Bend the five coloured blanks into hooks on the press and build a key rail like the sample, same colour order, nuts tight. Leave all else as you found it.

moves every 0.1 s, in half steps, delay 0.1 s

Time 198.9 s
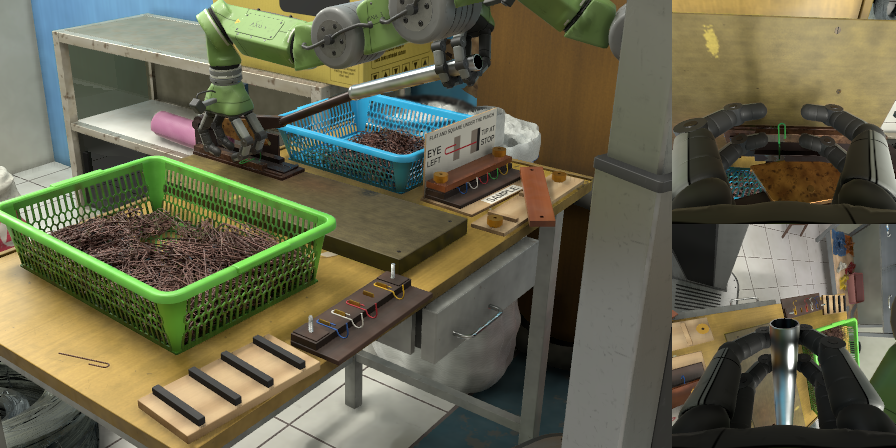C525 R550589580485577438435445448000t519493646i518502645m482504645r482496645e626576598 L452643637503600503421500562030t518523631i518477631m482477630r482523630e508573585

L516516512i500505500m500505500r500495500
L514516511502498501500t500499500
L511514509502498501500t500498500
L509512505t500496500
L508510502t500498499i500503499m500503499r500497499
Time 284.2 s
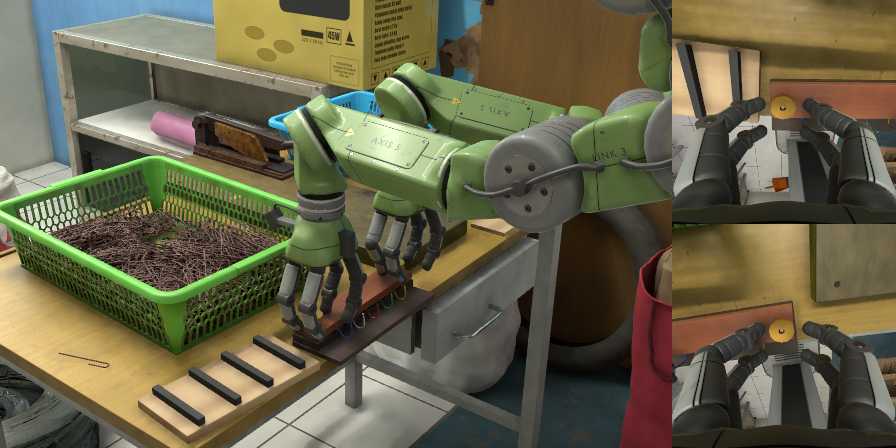C525 R528647532500600500565500576041t518472647i518529646m482528646r482472647e603591515 L499647493500600500555500583041t519528647i518471647m482472646r482528646e555577442

Lt500500499
hold
R500498500
hold
Rt500503500i500498500m500498500r500503500 Lt500498500i500504499m500502500r500498500
R500498497t500509500i500493500m500492500r500508500 L500498497t500492500i500509499m500508500r500492500
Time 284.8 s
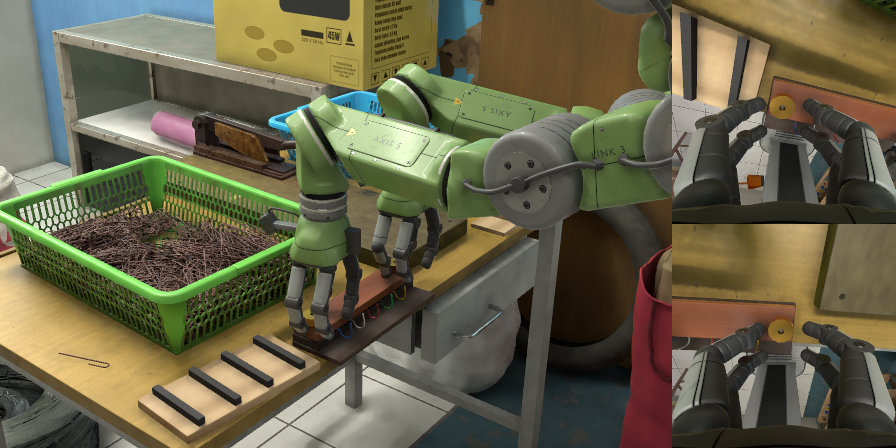C525 R528647532500600500554500584041t518472647i518529646m482528646r482472647e603591515 L499647494500600500542500591041t519528646i518471647m482472646r482528646e555576442

R498496494t500512500i500489500m500488500r500512500 L499496496t500489500i500512500m500511500r500488500
Rt500512500i500489501m500488500r500512500 Lt500489500i500511500m500511500r500488500
R500498497500504500500t500499500i500489501m500493500r500505500 L500498497500504500500t500495500i500504500m500505500r500496500
R499500496500526500500i500501500m500495500r500505500 L499498496500530500500t500496498i500507497m500505498r500495498
R495500493500554500500t500507497i500494497m500496498r500504498 L496498491500562500500t500490495i500516493m500512494r500488494
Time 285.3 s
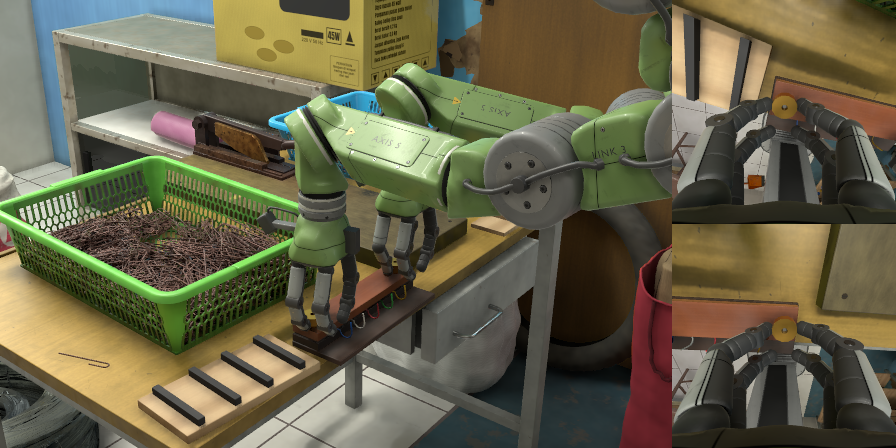C525 R528647531500600500555500584024t518481648i518520648m482516647r482484647e603590515 L499647493500600500543500590023t519520647i518480647m482483646r482516646e555576442

R491500491500578500500t500516496i500486494m500488495r500513495 L492500489500590500500t500486493i500523489m500517491r500483491
R489500491500590500500t500520493i500477490m500482491r500519491 L489498491501604502500i500521490m500513493r500487493
R490500492500596500500t500519493i500474489m500483492r500518492 L487498492501610502500t500483494i500523491m500510497r500490497
R488500494500598500500m500488494r500513494 L485498493500612500500
R488500496500598500500r500512494 L485498496500614500500r500491497
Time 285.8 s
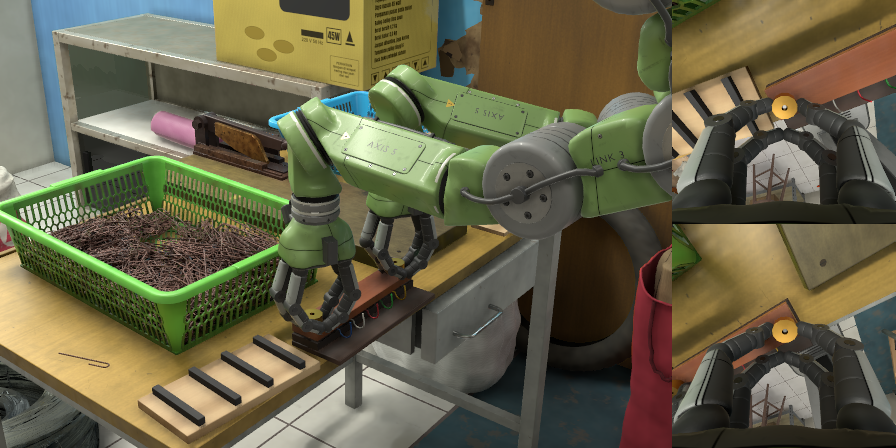C525 R525647530500600500595500532021t518483647i518520647m482506642r482495643e600592515 L496647491500600500593500536021t519519646i518482646m482494641r482506641e555579441

R486498500500598500500i500475490 L486498500500614500500m500509496
R486498505500598500500 L486498505500614500500
R487498506501598502500e490500502 L487498509500614500500e485518510
R489500508501598502500 L488498511500614500500
R491500509500598500500 L492498513501612502500
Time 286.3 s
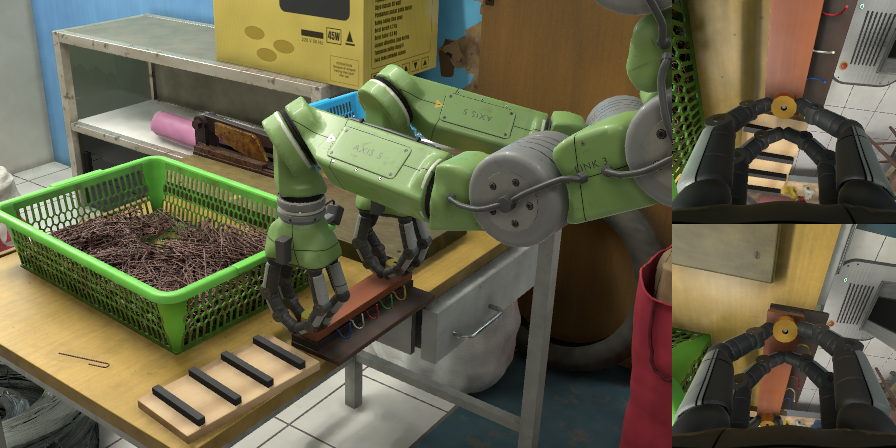C525 R522647530500600500585500448021t518483647i518520647m482506643r482495643e597593515 L492647492500600500580500439021t519518646i518481646m482494642r482506642e552582443

R494498512500598500500 L496498515500612500500
R494500512500596500500 L497498517500610500500
R496500512500586500500 L500498517500600500500
R500498510500570500500 L502498513500584500500
R501498504500542500500 L506498508500550500500
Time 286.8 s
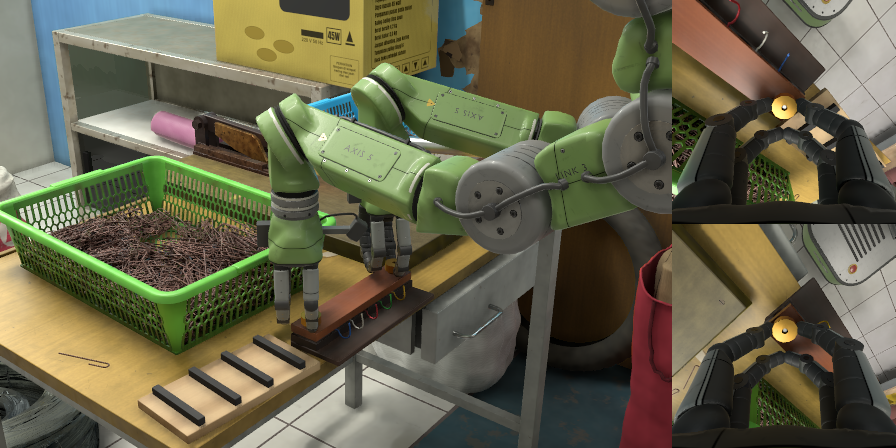C525 R519647533500600500518500402021t518483647i518520647m482506643r482495643e594594517 L490647495500600500495500400021t519519646i518481646m482494642r482506642e549585446

hold
L503498500
hold
R502500499501502502500t500522490i500469486m500484492r500516491 L503498500502500499500t500480491i500528487m500513493r500486493
R501500502501512502500t500532482i500457474m500471481r500529480 L504498502502510499500t500470483i500541475m500526482r500474482
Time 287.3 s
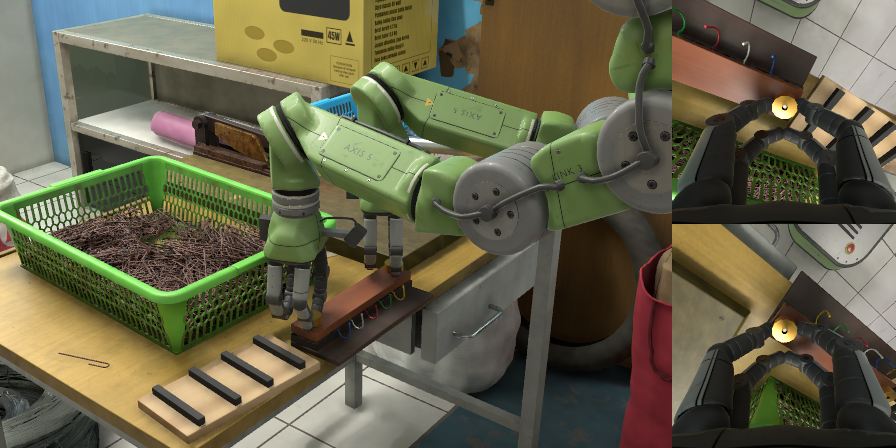C525 R519647534500600500499500400021t518483647i518520647m482506642r482495643e594594517 L490647496500600500473500404021t519519647i518482646m482494642r482505642e549585446

R502498503500524500500t500535479i500453469m500468476r500532475 L505498504500522500500t500466481i500544471m500530479r500470478
R503498505498534501500t500535479i500452468m500467476r500533475 L505498507500532500500t499465480i500546470m500531478r500469477
R503498505498540501500t500535479 L505498507500538500500
R503498505500542500500 L506498505500542500500
R503498505500542500500 L506498505500542500500
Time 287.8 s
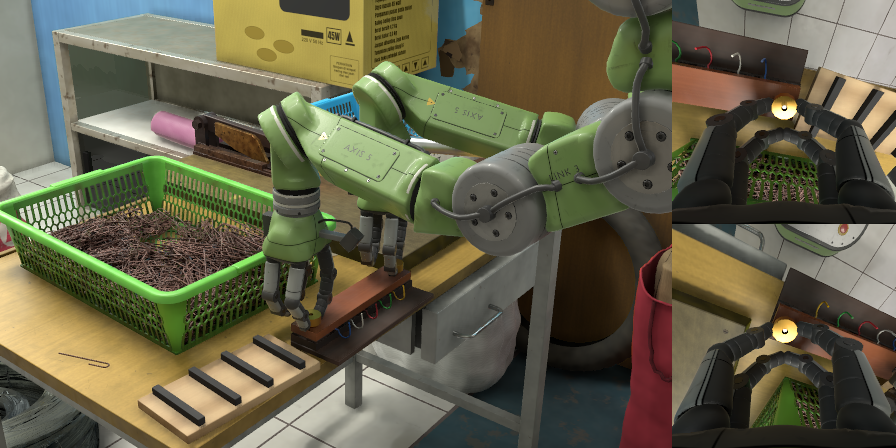C525 R520647535500600500473500404020t518484647i518519647m482505642r482495642e594594517 L491647497500600500450500414020t518518646i518482646m482495641r482504641e549586447

R503498505500542500500 L506498505502542499500
R503498505500544500500 L506498505502542499500
R503498505500544500500 L508498504500542500500
R505498504500544500500 L508498504500542500500
R507498503500544500500 L510498503500542500500
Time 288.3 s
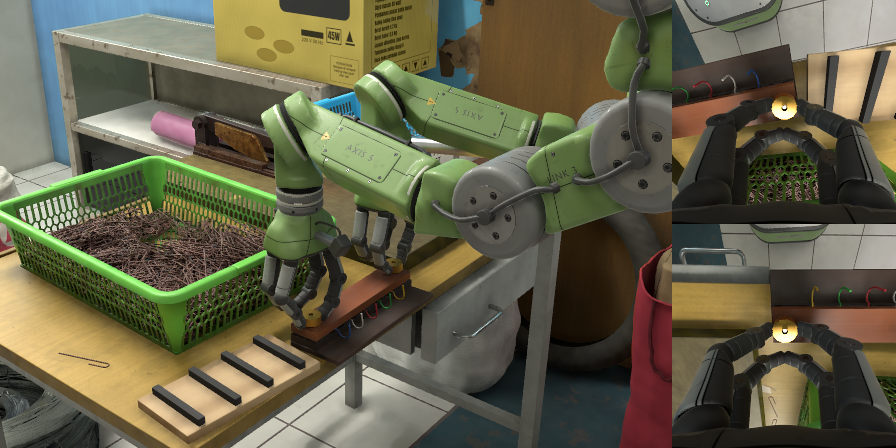C525 R520647537500600500439500421020t518484647i518519647m482505642r482495642e594595518 L492647499500600500421500439020t518518646i518482646m482495641r482504641e549587447

R507498503501544502500 L510498503500542500500
R507498503500542500500 L510498503500542500500
R507498503500542500500 L510498503500540500500
R507498503500538500500 L508498501500536500500
R506498501500532500500 L508498501500530500500
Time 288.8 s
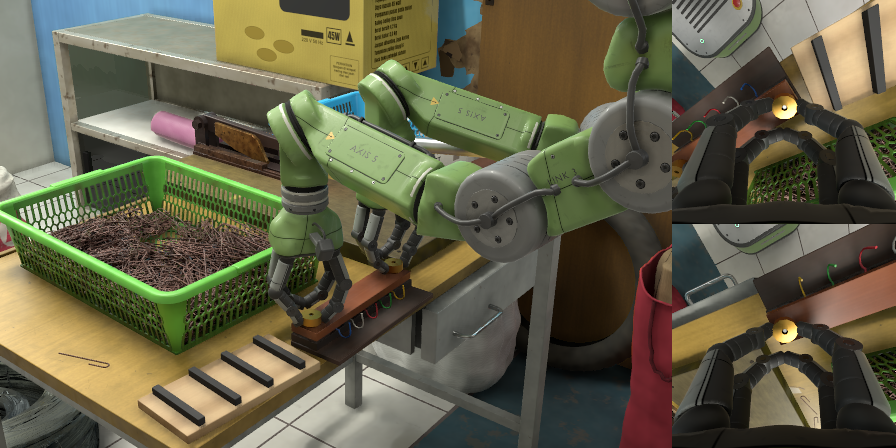C525 R522647538500600500414500449020t518483647i518519647m482505642r482495642e595596518 L493647500500600500404500471020t518518646i518482646m482495641r482504641e550588447

R504498499500520500500 L506498501500520500500
R503498500 L504498499
hold
Ri500453470
R502498499500502500500
R502498499500506500500 L504498499500504500500
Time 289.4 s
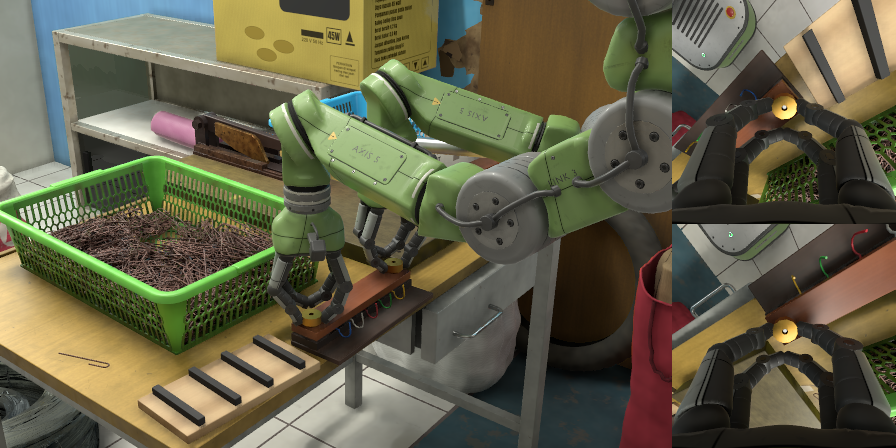C525 R522647538500600500409500460020t518484647i518519647m482505642r482495642e596596518 L494647500500600500401500483020t518518646i518482646m482495641r482504641e550588447

R502498499500510500500 L504498499500508500500
R503498500500514500500i500452469 L504498499500512500500
R503498500501516502500 L506498501500512500500
R504498499501518502500i500453470 L506498501500514500500
R504498499500518500500 L504498499500514500500
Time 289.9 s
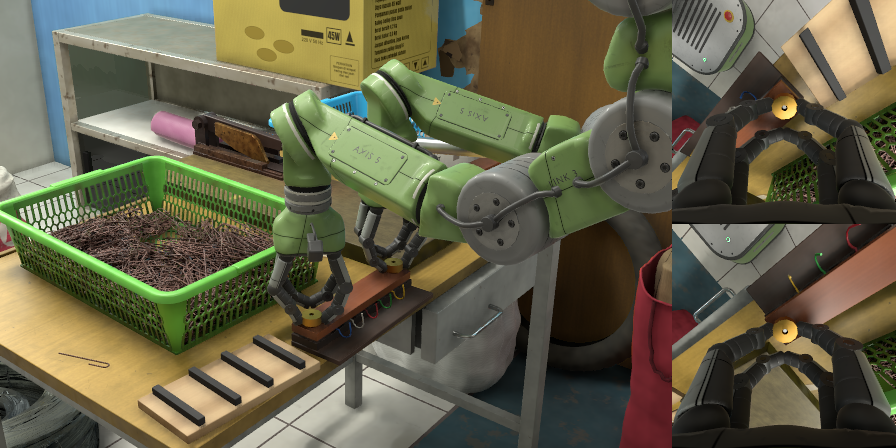C525 R523647538500600500405500468020t518484647i518519647m482505642r482495642e596597518 L494647500500600500401500489020t518518646i518482646m482495641r482504641e550588447

R504498499500518500500 L504498499500516500500
R503498500500516500500 L504498499500516500500
R503498500500516500500 L506498498500514500500
R503498500500518500500 L506498498500514500500
R503498500500516500500 L506498498500514500500
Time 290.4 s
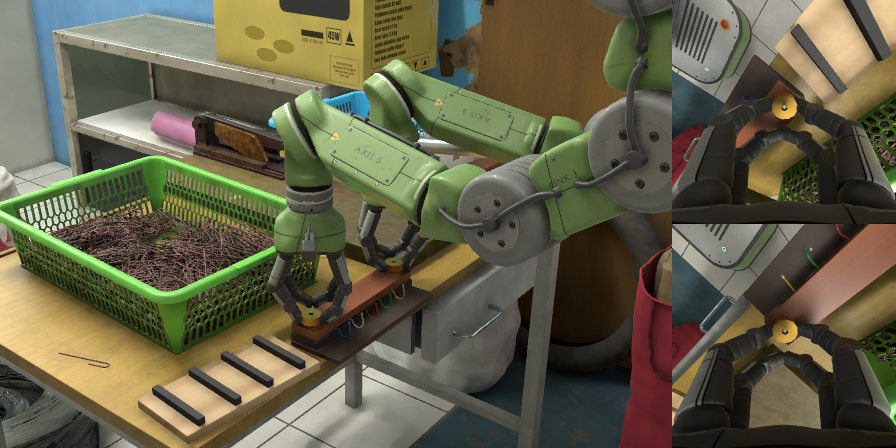C525 R523647538500600500402500481020t517484647i518519647m482505642r482495642e597597518 L495647500500600500400500501020t519518646i518482646m482495641r482504641e551589447

R503498500500514500500 L504498499500512500500
hold
hold
R502498499500506500500 L503498498500506500500
R503498500500508500500 L506498498500510500500
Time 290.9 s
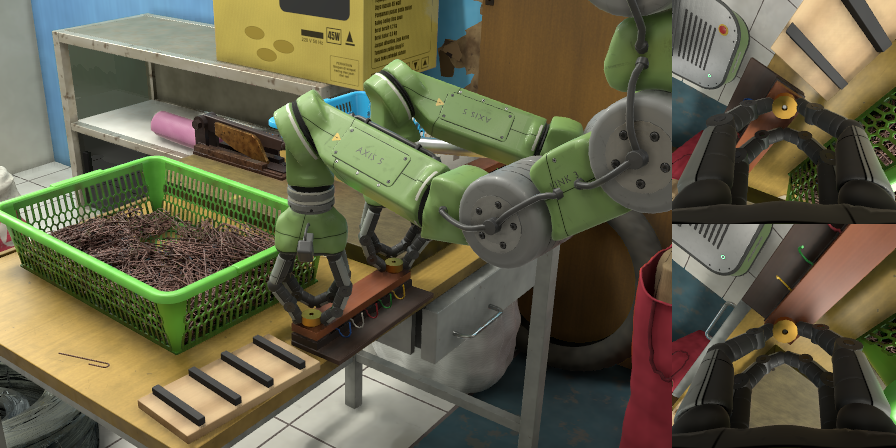C525 R524647538500600500401500489020t517483647i518519647m482505642r482495642e597597518 L495647500500600500400500508020t519518646i518482646m482495641r482504641e551589447

R503498500501508502500 L506498498499514498500
R503498500501510502500t502535479i499453470 L506498498499516498500
R502498499500510500500i499453470 L503498498500516500500
R501498502500510500500i498453470 L505498497500516500500
R501498502500510500500i498453470 L506498498500514500500
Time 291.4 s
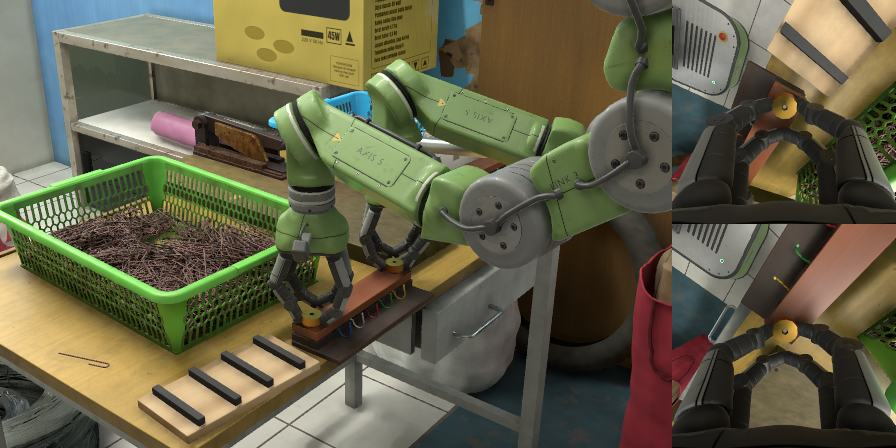C525 R524647538500600500400500495020t518483647i518519647m482505642r482495642e597597518 L495647500500600500402500518020t519518646i518482646m482495641r482504641e551589446

R501498502500510500500i498453470 L506498498500512500500
R502498499i498453470 L504498499500508500500
Ri498453469
Ri498453469
Ri498453469
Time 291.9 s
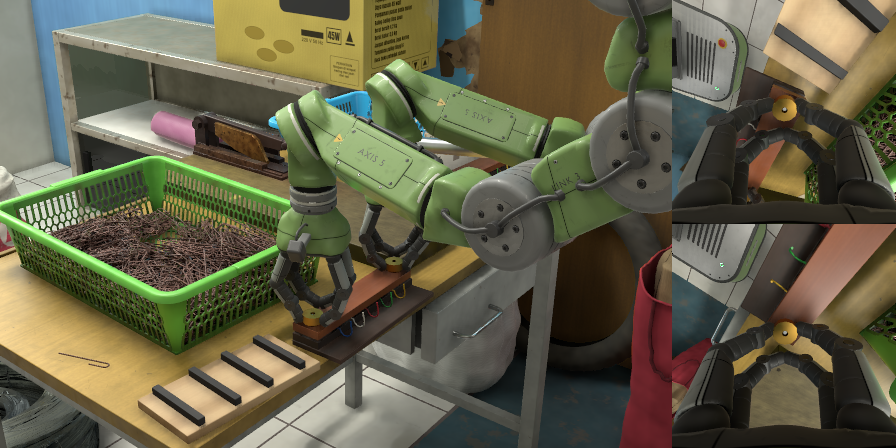C525 R524647539500600500400500500020t519484646i518519647m482505642r482495642e597597518 L496647500500600500403500526019t519518646i518483646m482495641r482505641e551590446

Rt500527486i499462479m500474483r500526483 Lt500473486i499536480m500524485r500476484
Rt500510496i499486495m500490495r500510495 Lt500490497i500514496m500509496r500491496
Rt500499500i500500501m500500501r500500501 Lt500501500i500500501m500500501r500500501
Rt500499500i500501500m500501500r500499500 Lt500501500i500499500m500499500r500501500
Rt500499500i500501500m500501500r500499500 Lt500501499i500499499m500499499r500501499
Rt500499499i500502499m500501499r500499499 Lt500501499i500499499m500499499r500501499
Rt500495499i500505499m500507500r500493500 Lt499505500i500495500m500492501r500508501
Rt500489499i500511499m500517502r500483502 Lt499512500i500489500m500482503r500518503
Rt500489500i500510500m500520503r500480503 Lm500481504r500520504
Rt500493501i500506501m500516503r500484503 Lt500505500m500485503r500516503
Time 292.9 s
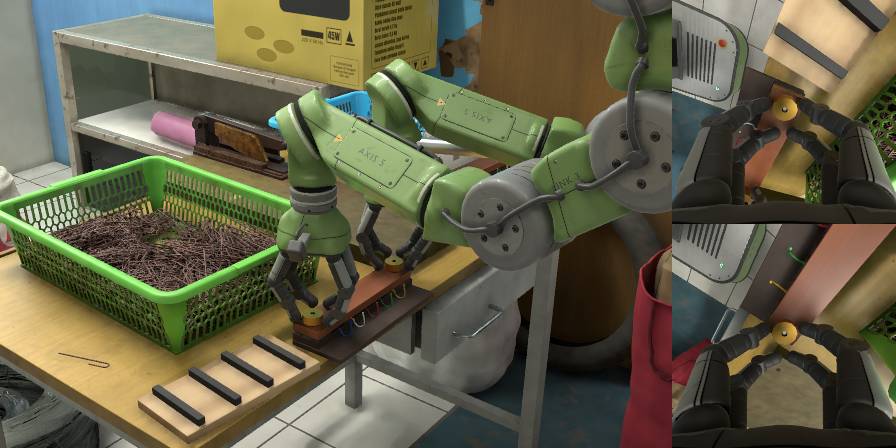C525 R524647539500600500400500501035t518475646i518526646m482514643r482486644e597597518 L496647500501600500404501526034t518526646i518476647m482485643r482514643e551590446

Ri500501501m500510502r500490502 Lm500491502
Ri500499500
R502496499 L502496499r500502500
R502488499r500499500 L502486499
R502474499 L502474499r500501500
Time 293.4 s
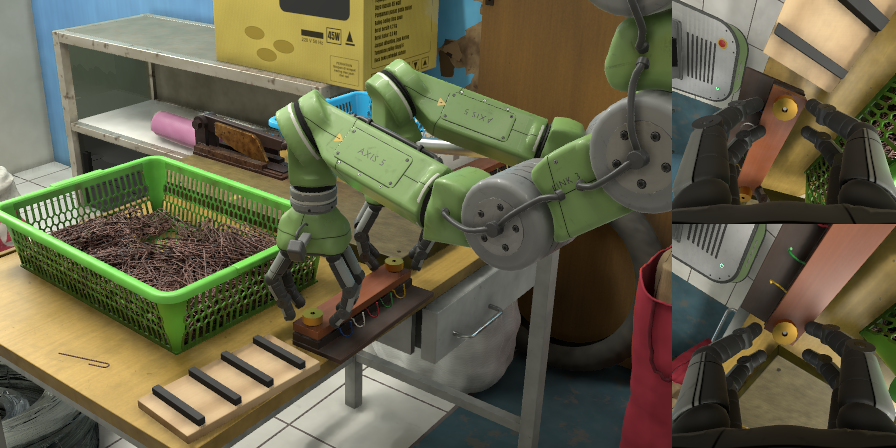C525 R524647539500600500400500501047t518468647i518531647m482530647r482470647e597597518 L496647500501600500404501526046t518531646i518469647m482470647r482530646e551590446

R502456499 L502456499
R500440500 L502440499
R500428500 L502430499
R502424499e488482504 L503426500e490476510
R502428499 L503428500
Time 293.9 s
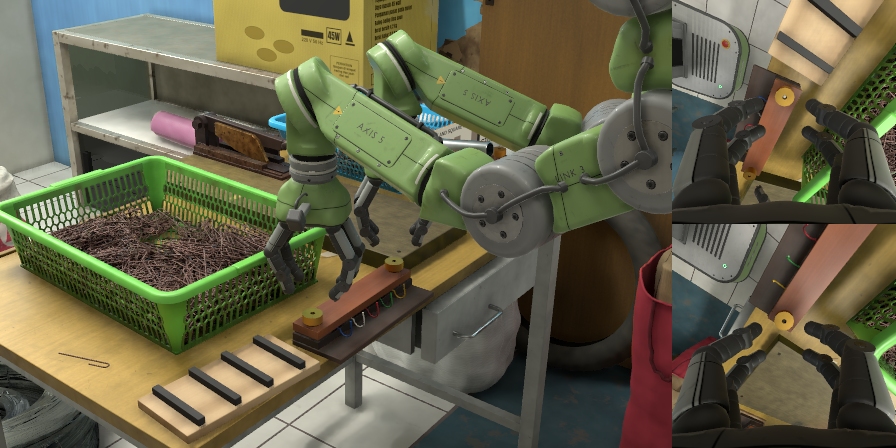C525 R524635539500600500400500501046t518468647i518531647m482530647r482469647e595594518 L496635500500600500404500526046t518531646i518469647m482470647r482530646e551585447

R500434500 L500434500
R500448500 L500448500
R502464499 L502462499
R503480498e504470499 L503480498e497490502
hold
